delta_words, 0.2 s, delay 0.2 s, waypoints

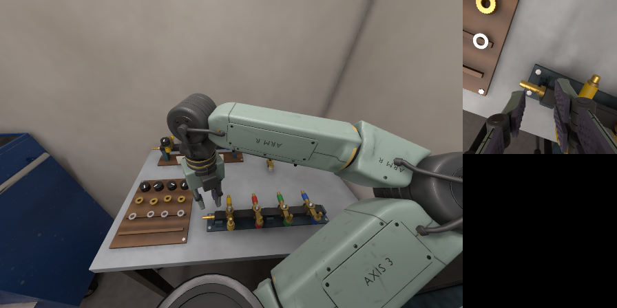R -62 370 245, 1 100 0, 89 -1 45, 30. Base. Camera 468, 0 64 77, 100 0 0

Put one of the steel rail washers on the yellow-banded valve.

R left 50 down 20 away 10 ccw 25 B499500500
